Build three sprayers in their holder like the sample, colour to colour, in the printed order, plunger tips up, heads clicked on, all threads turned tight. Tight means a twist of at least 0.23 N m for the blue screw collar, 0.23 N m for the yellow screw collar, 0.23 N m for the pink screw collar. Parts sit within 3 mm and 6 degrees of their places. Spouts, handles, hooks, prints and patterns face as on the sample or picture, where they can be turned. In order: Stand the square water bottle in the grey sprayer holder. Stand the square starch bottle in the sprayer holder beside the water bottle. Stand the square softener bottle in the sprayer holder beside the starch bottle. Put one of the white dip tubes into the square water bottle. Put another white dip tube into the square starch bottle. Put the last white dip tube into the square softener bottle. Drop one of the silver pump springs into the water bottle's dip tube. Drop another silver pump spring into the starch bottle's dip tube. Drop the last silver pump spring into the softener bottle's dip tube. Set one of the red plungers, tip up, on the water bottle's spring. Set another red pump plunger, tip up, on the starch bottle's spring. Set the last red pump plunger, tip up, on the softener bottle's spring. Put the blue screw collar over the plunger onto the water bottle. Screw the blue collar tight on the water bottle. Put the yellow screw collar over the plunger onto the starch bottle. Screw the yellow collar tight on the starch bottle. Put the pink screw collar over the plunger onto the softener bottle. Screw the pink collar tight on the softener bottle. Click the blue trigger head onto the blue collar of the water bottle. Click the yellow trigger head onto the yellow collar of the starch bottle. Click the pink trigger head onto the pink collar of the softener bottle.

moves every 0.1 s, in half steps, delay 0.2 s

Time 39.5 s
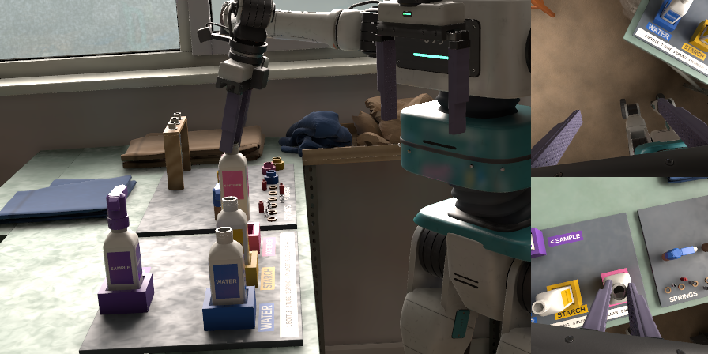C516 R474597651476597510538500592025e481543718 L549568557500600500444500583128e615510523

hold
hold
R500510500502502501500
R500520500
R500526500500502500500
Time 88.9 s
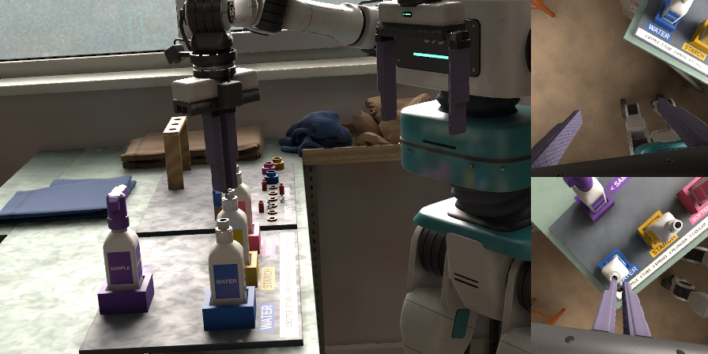C516 R475592570501600501578499563010e494530643 L549568557500600500444500583128e615510523

R496508501497502501500
hold
hold
hold
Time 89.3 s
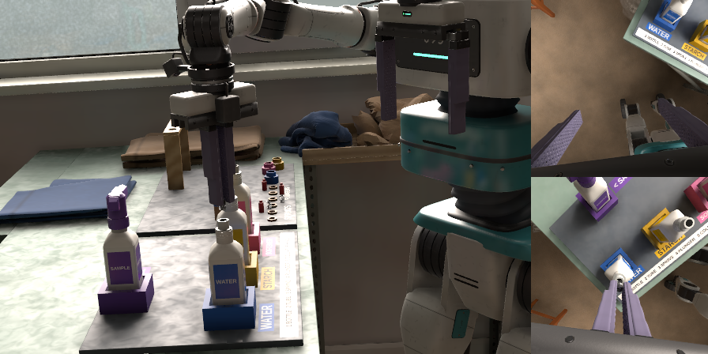C516 R474597569500600500578500562010e494533641 L549568557500600500444500583128e615510523

R499502502
R500506500
R498510499
R500512500
R500512500
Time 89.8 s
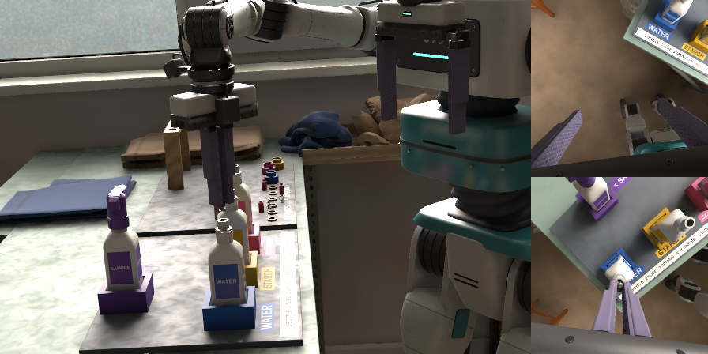C516 R473597569500600500578500562010e493533642 L549568557500600500444500583128e615510523

R500512500
R500512500
R500512500
R500512500
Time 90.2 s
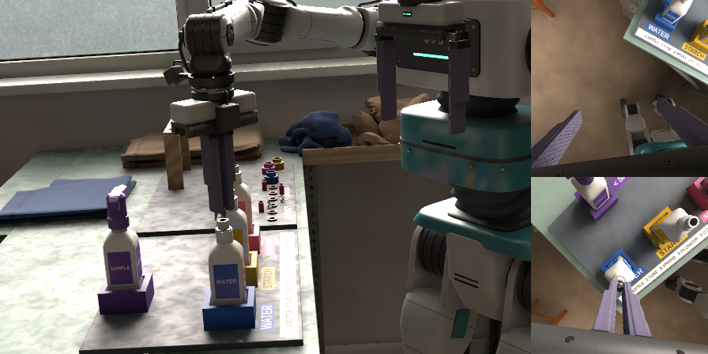C516 R473600569500600500578500562010e493534642 L549568557500600500444500583128e615510523

R500512500
R500510500
R500508500
hold
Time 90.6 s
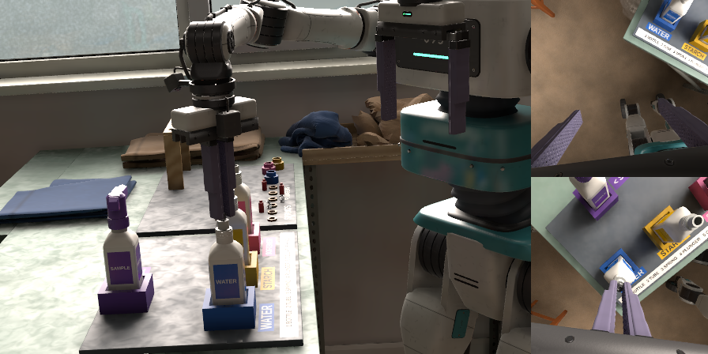C516 R473603569500600500578500562010e493536642 L549568557500600500444500583128e615510523

hold
hold
R500500500500500500512
hold
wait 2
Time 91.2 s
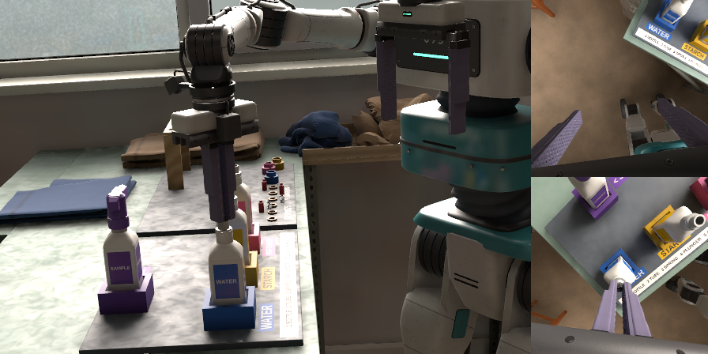C516 R473603569500600500578500562010e492536642 L549568557500600500444500583128e615510523

hold
hold
R501484504
R502468513500502500504
R505462540500506500500
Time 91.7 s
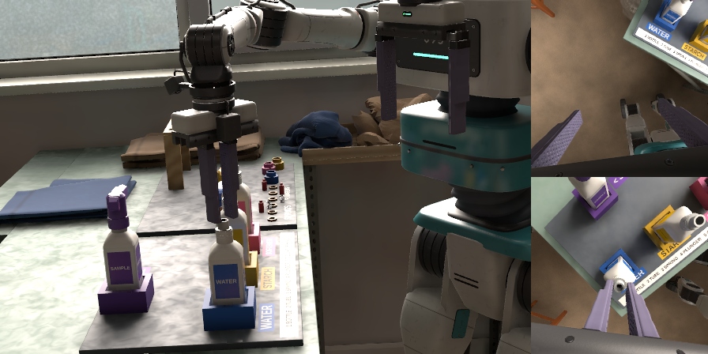C516 R473603569500600500578500562022e492536642 L549568557500600500444500583128e615510523

R507464569500508500500e462460575
R509476593500510500500
R510490606501512498500
R513496609501512498500
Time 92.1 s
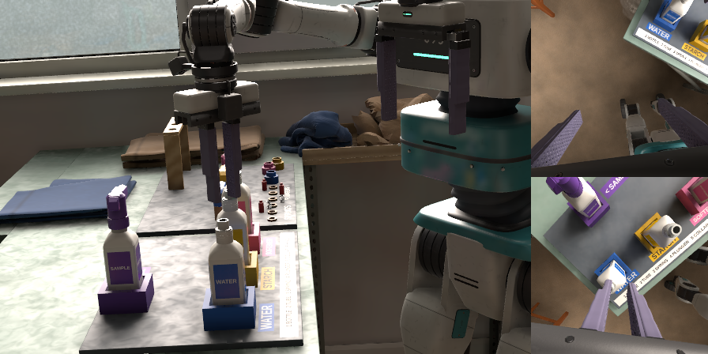C516 R474596578499600499580501560026e487530652 L549568557500600500444500583128e615510523

R513498611503512499500e476488606
R513498611503512499500e485490605
R513498611501512498500e492496604
R511500610503512499500e499500606
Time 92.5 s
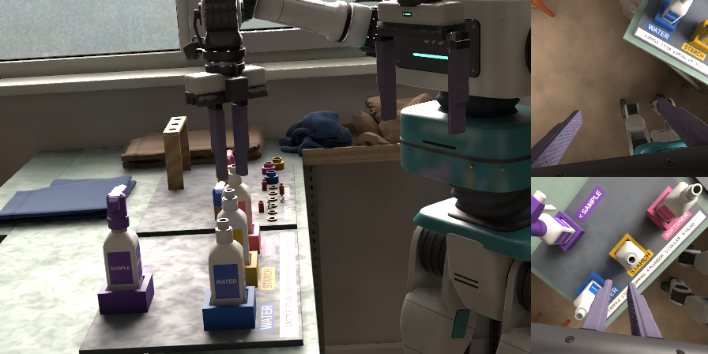C516 R477594601499600499585501552026e480526677 L549568557500600500444500583128e615510523

R511500610503512499500e506506605
R513500611503514499500e513512609
R513502611503514499500e520518608
R511508610503512499500e527526606
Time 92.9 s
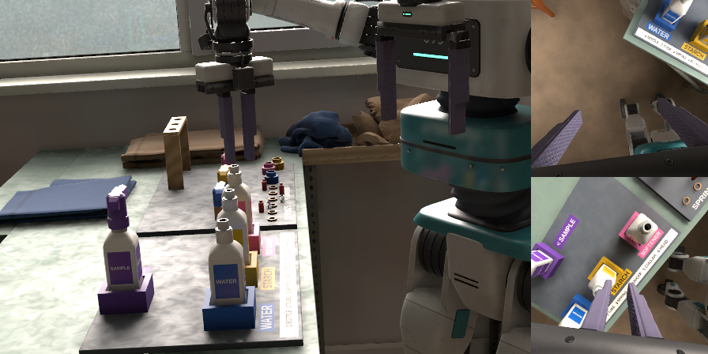C516 R480594625499600499590501544026e480526701 L549568557500600500444500583128e615510523

R511514610503512499500e534536604
R511520609503512499500e542542601
R511526609503512499500
R510534606501512498500
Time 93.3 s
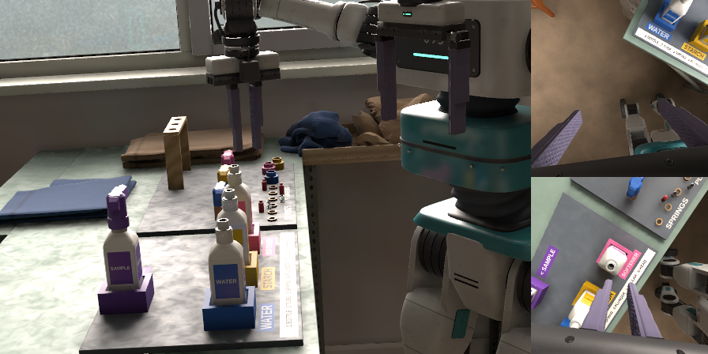C516 R483596649499600499594501535026e486532725 L549568557500600500444500583128e615510523

R510542602501512498500
R510548600503510499500
R512552596503510499500
R511556593503512499500
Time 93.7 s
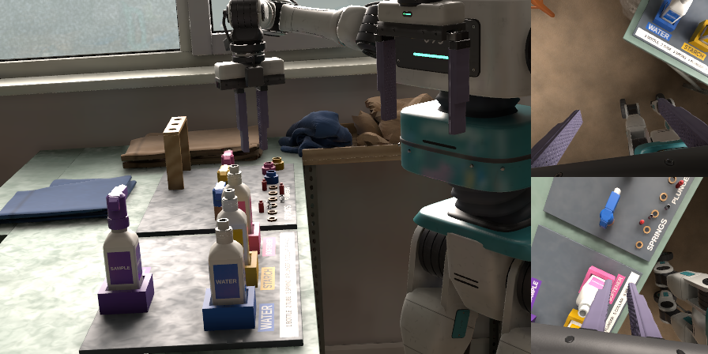C516 R485603672500600499596501526026e500545746 L549568557500600500444500583128e615510523

R509560591502512501500e599558549
R510562589502510501500e603554540
R510560583502510501500e595540526
R507546556502508501500
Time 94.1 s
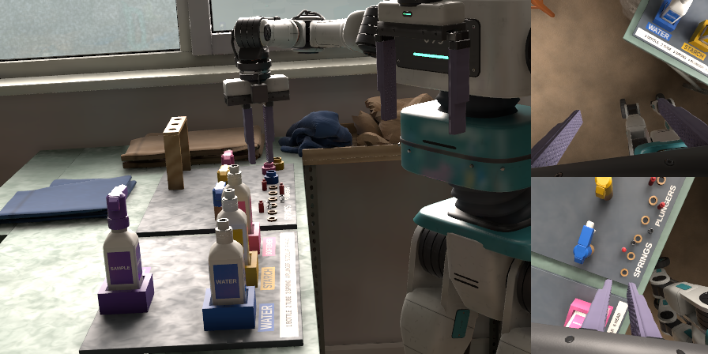C516 R488615693500600499598500518026e522558760 L549568557500600500444500583128e615510523

R502530529
R499522515502502501500
R500520513
R502520513500502500500
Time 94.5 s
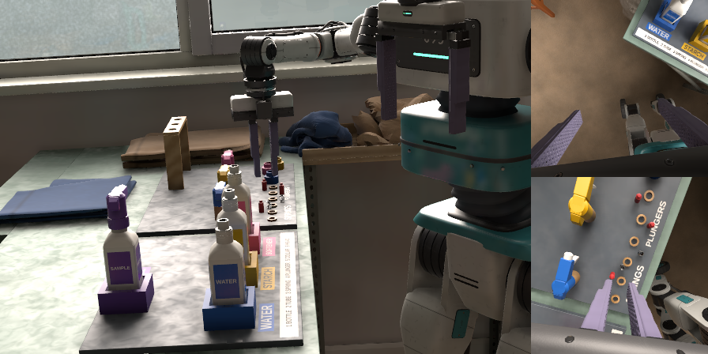C516 R490626705500600500599500513026e537564764 L549568557500600500444500583128e615510523

R502520513500504500500
R502520513
R502520511500502500500
R501520509e510504502
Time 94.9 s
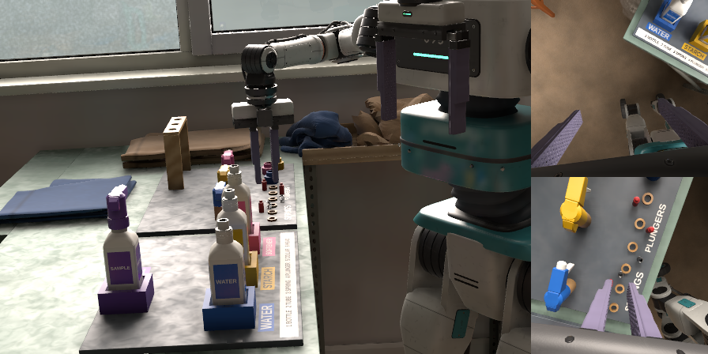C516 R490630708500600500599500511026e540564764 L549568557500600500444500583128e615510523

R499520504e503506499
R500520500e502502501
R500518500500502500500e498500499
R500510500
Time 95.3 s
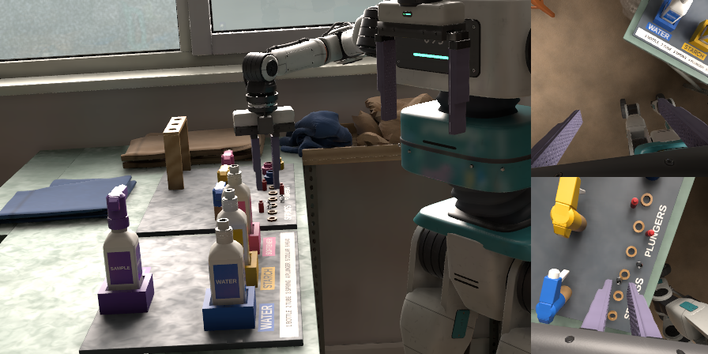C516 R490635710500600500599500510026e542565764 L549568557500600500444500583128e615510523

hold
hold
R500514500
R500526500
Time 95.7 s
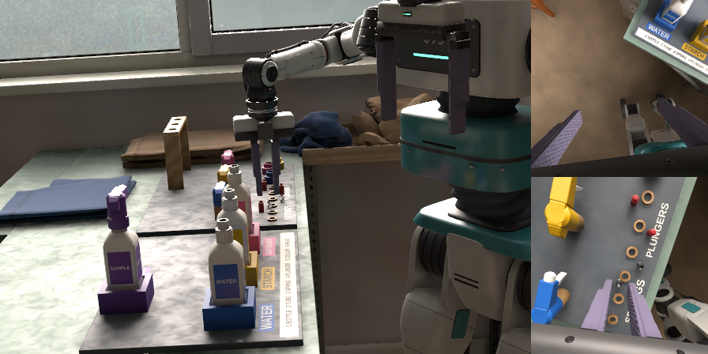C516 R490637710500600500600500509026e542565764 L549568557500600500444500583128e615510523

R500526500
R500520500
R500512500
hold
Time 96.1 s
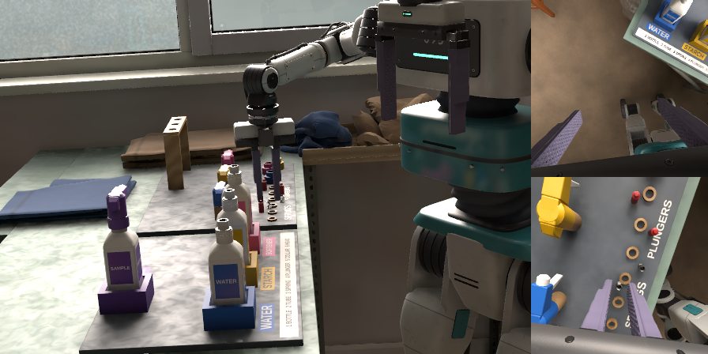C516 R490641710500600500600500509026e541564764 L549568557500600500444500583128e615510523

hold
hold
R500500500500500500482
hold
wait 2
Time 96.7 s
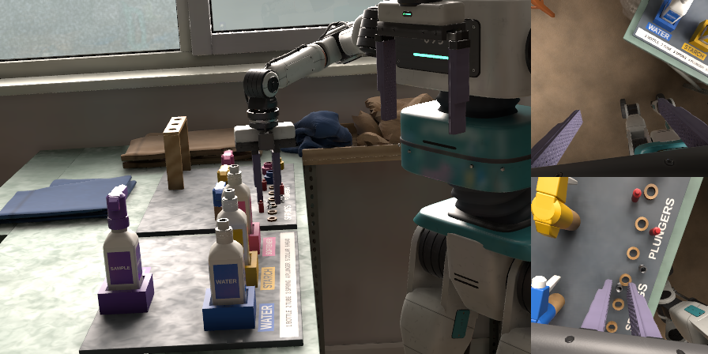C516 R490643710500600500600500509026e541564764 L549568557500600500444500583128e615510523

hold
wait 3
R500492500
R500484500e504506499
R500482500e504506499
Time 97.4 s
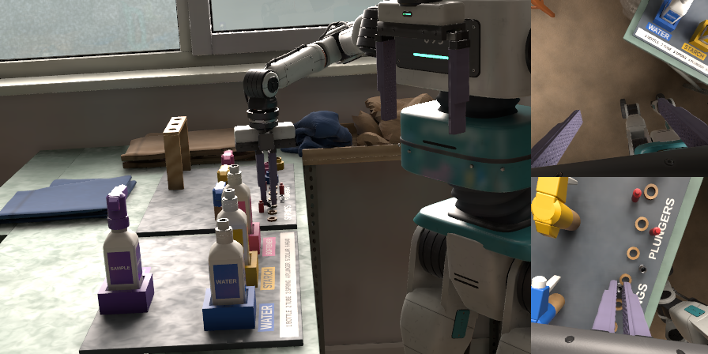C516 R490643710500600500600500509010e541564764 L549568557500600500444500583128e615510523

R499482497e500502500
R498480493e494502498
R499480491
R498478489
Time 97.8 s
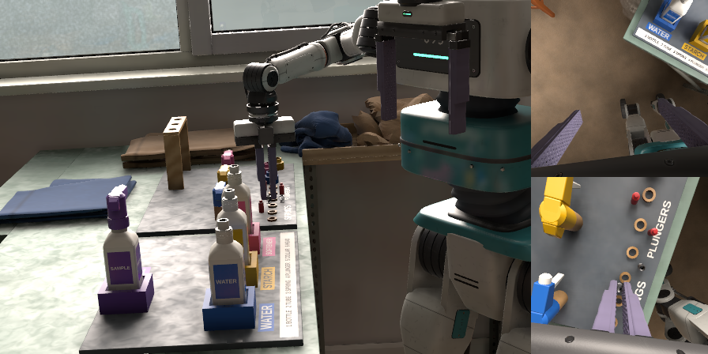C516 R490639710500600500600500509010e541564764 L549568557500600500444500583128e615510523

R498478489
R498478487
R498478489500502500500
R498478489
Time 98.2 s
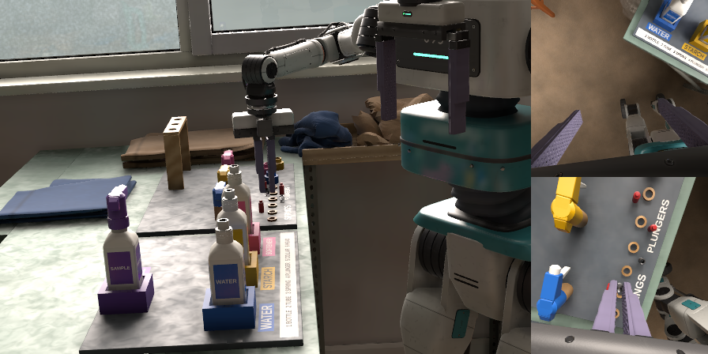C516 R490634708500600500600500509010e539564764 L549568557500600500444500583128e615510523

R498474482
R494456457
R489438430500502500500e413478475
R486430416e396466464
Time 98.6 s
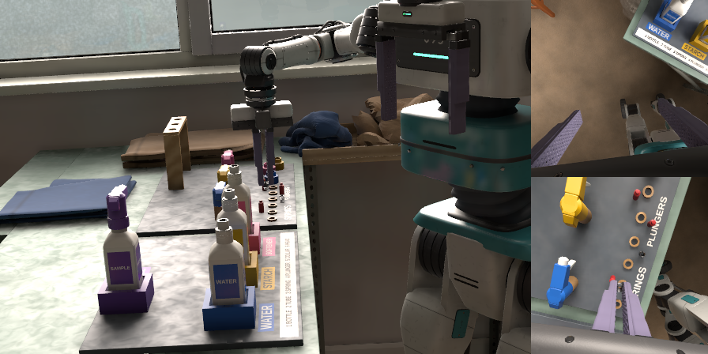C516 R489629705500600500600500508010e536563764 L549568557500600500444500583128e615510523

R487430412500504500500
R488432410
R488434410499502497500
R487436408499502497500
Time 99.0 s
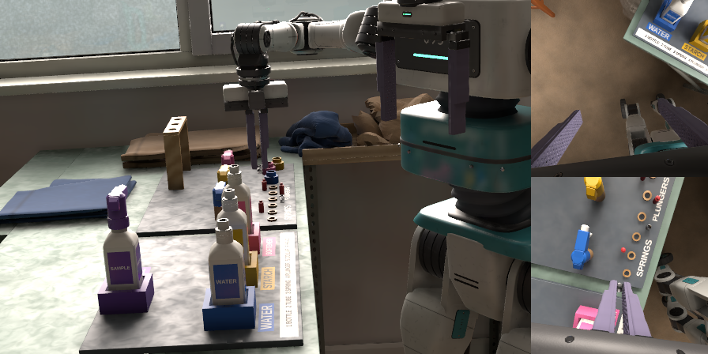C516 R487616690499600500600500507010e515555756 L549568557500600500444500583128e615510523

R486440405498504499500
R486446403e439430416
R485454401499502502500e448430411
R485460396499504502500e455440403
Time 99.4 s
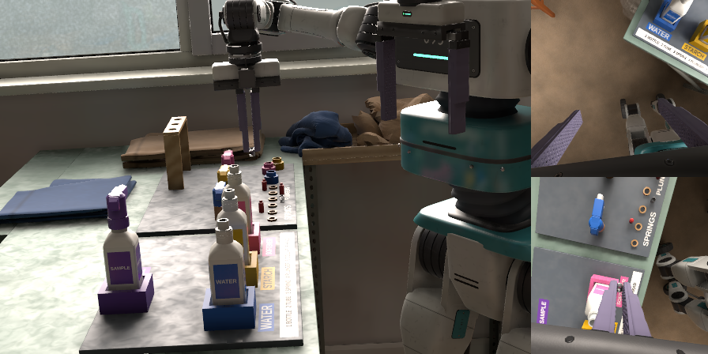C516 R484602670501600501600499505010e495541741 L549568557500600500444500583128e615510523

R486468393498504499500e462452399
R484476392e471460400
R482484391497502501500
R483490389497504501500
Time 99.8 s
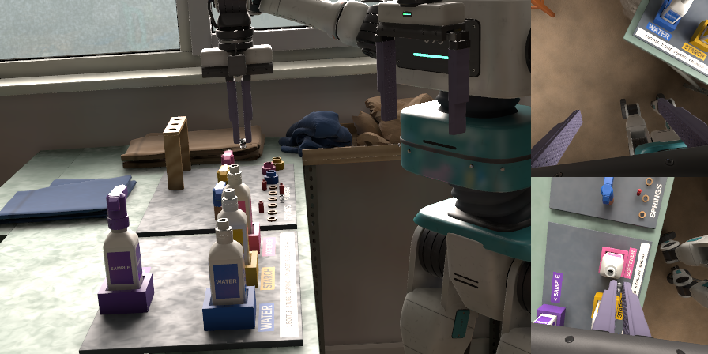C516 R480591645500600501600500501010e485527719 L549568557500600500444500583128e615510523

R484498392
R486514405499502502500
R487528425499502502500
R492536459e499506461
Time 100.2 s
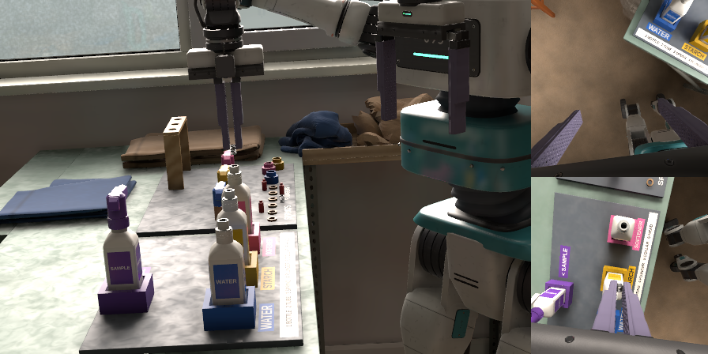C516 R476589620501600500600499499010e480522695 L549568557500600500444500583128e615510523

R495536485e498508489
R498522499
hold
hold
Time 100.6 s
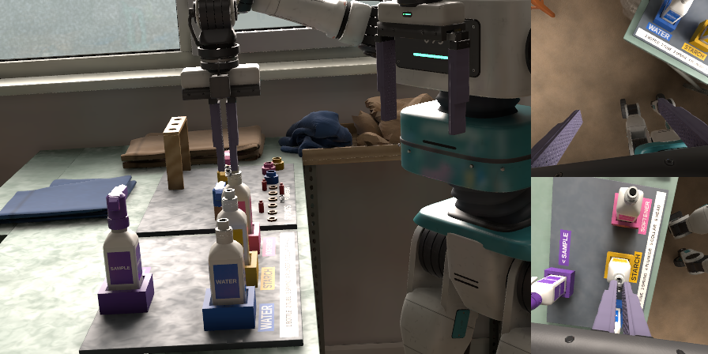C516 R475595610500600501600500498010e480524684 L549568557500600500444500583128e615510523

hold
R498502499
R498506499
R500510500
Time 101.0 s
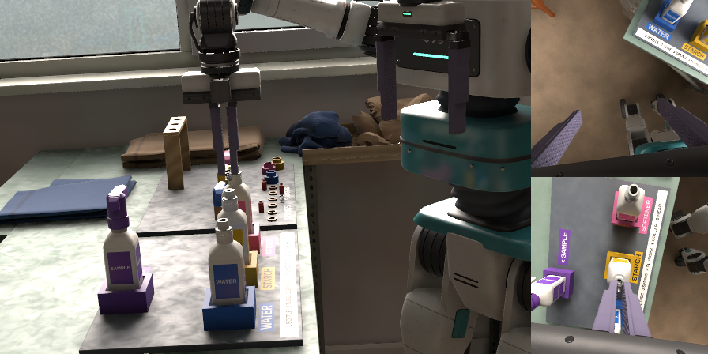C516 R475596610500600500600500498010e480524684 L549568557500600500444500583128e615510523

R500510500
R500510500
R500512500
R502512501
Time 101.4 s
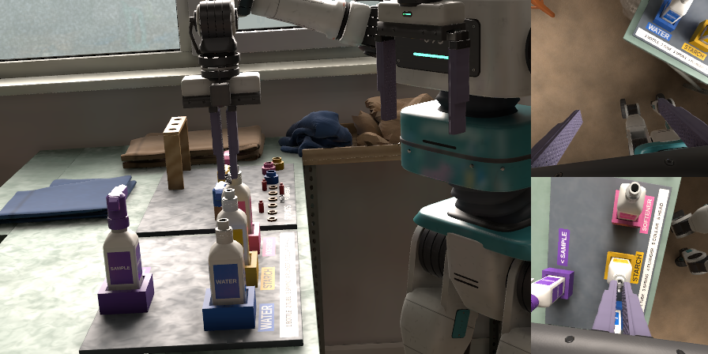C516 R474598610500600500600500498010e479525684 L549568557500600500444500583128e615510523

R502512501
R500512500
R500512500
R500510500
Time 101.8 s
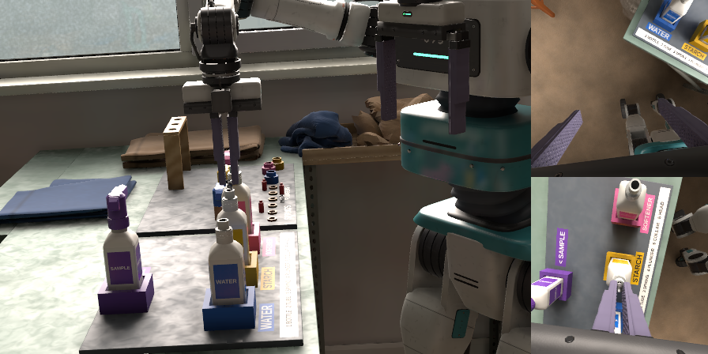C516 R475601610500600500600500498010e479526684 L549568557500600500444500583128e615510523

R498508499
R498506499
hold
hold
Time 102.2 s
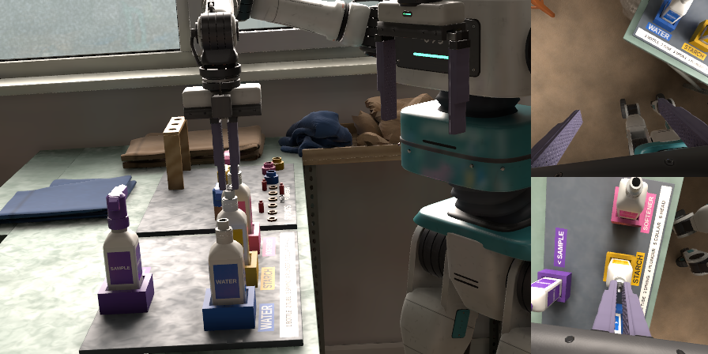C516 R474603610500600500600500498010e479527684 L549568557500600500444500583128e615510523

hold
R502500501500500500513
hold
hold
hold
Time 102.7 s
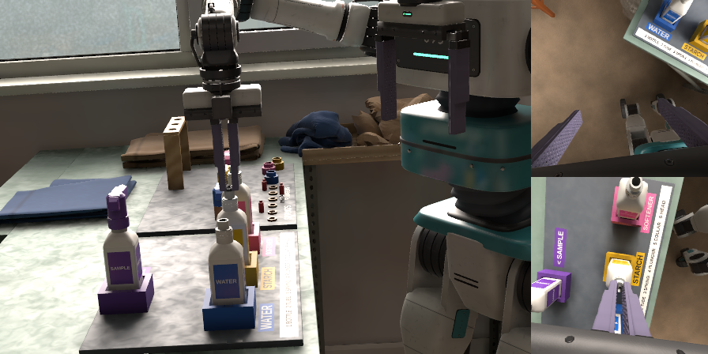C516 R475603610500600500600500498010e479528684 L549568557500600500444500583128e615510523

hold
hold
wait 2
R499486504
R500470511500500500504
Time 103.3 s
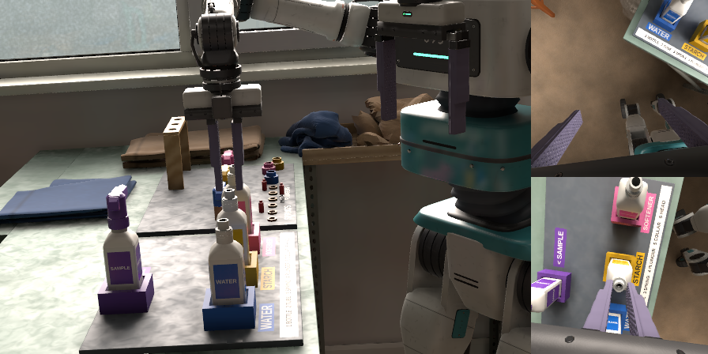C516 R475603610500600500600500498023e479527684 L549568557500600500444500583128e615510523

R506462536
R511464564500498500500e506482566
R513476588e509490586
R514490601501498498500e511504598
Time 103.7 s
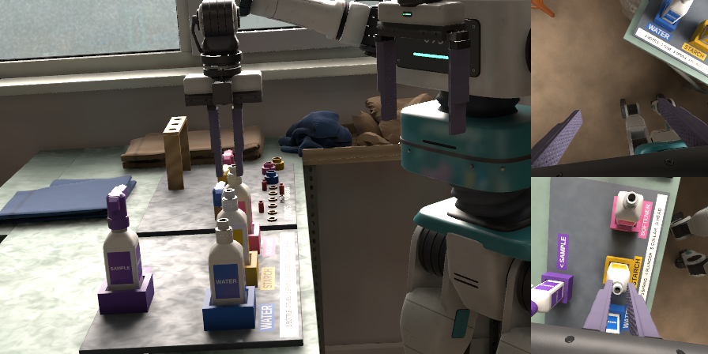C516 R475597615500600500600500499026e479526688 L549568557500600500444500583128e615510523

R513498605501496498500e515516604
R510502606e522522602
R510506606503498499500
R513510605503498499500
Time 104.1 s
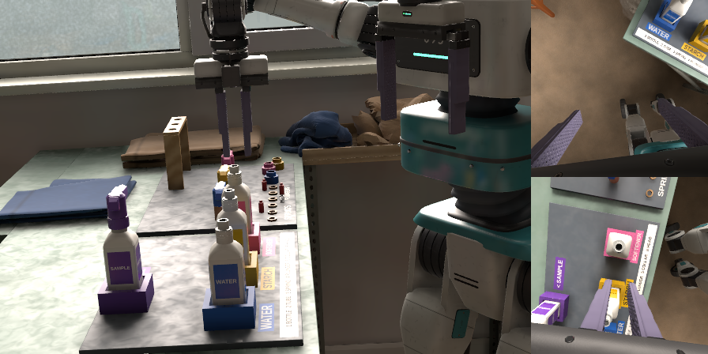C516 R478595637500600499600500501027e482526710 L549568557500600500444500583128e615510523

R511518604502496501500
R511524604
R512528602503498499500
R512532600503498499500
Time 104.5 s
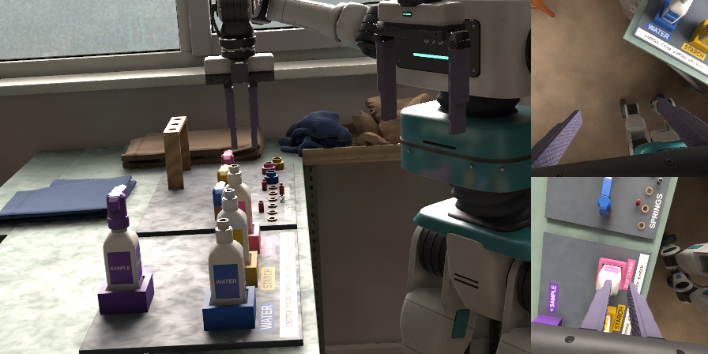C516 R481597657500600499600500503027e490534732 L549568557500600500444500583128e615510523

R516538597503496499500
R518544596
R519546594502498501500
R520548592502498501500e602570548
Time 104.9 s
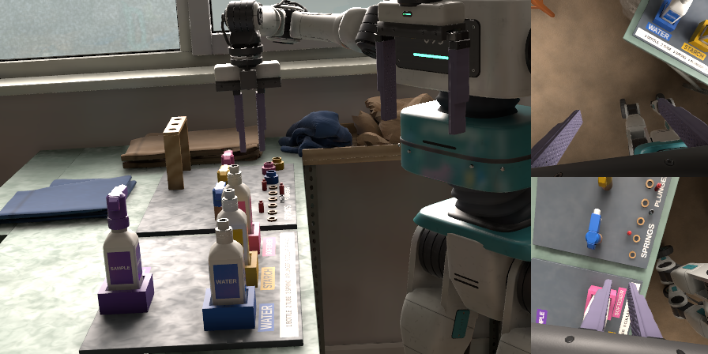C516 R484604679500600499600500505027e505549750 L549568557500600500444500583128e615510523

R523548589e607558539
R525550588501496498500e615526536
R530552588e616504527
R532556582502498501500
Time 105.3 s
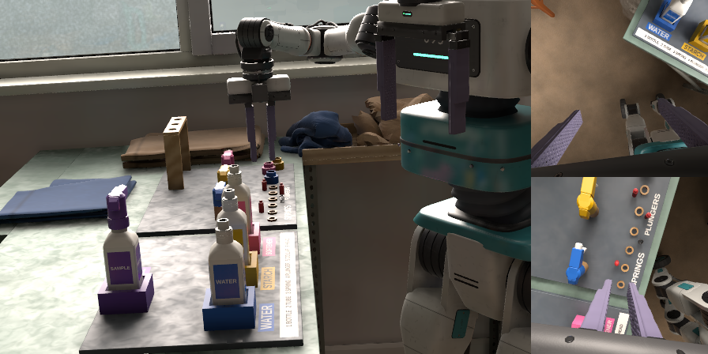C516 R489616702500600499600500507027e528563761 L549568557500600500444500583128e615510523

R529564566
R525568549502498501500e572506501
R516558527e539504499
R505542508e513502500
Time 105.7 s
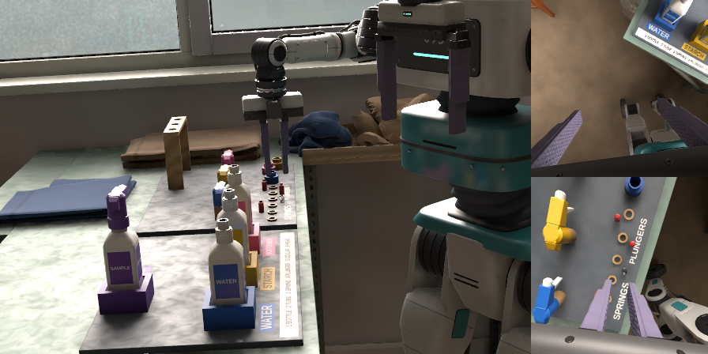C516 R496630718500600500600500508027e553564765 L549568557500600500444500583128e615510523

R499522502
R498506499
hold
hold
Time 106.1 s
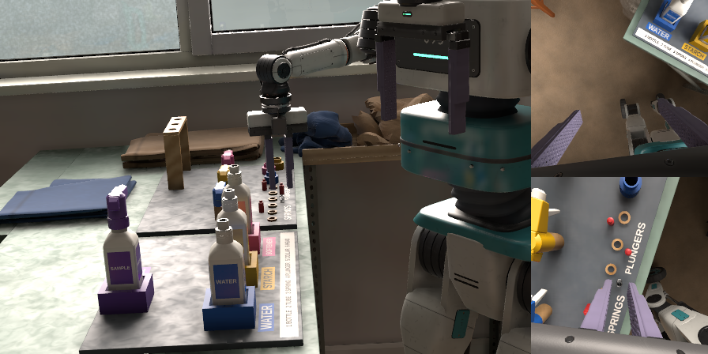C516 R497637720500600500600500509027e558565765 L549568557500600500444500583128e615510523

R500512500
R500526500
R500528500
R500520500
R500510500
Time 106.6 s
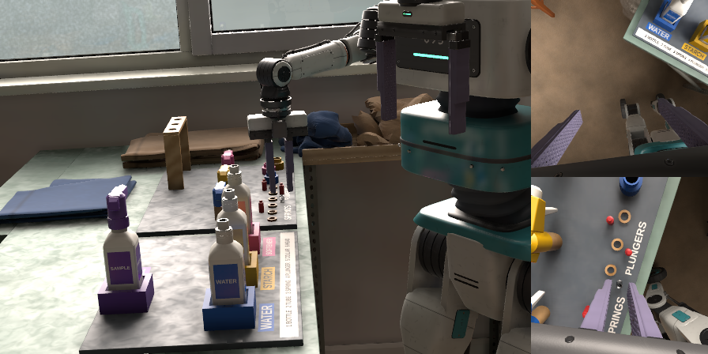C516 R497640720500600500600500509027e557565765 L549568557500600500444500583128e615510523

R500504500
Re503506499
hold
hold
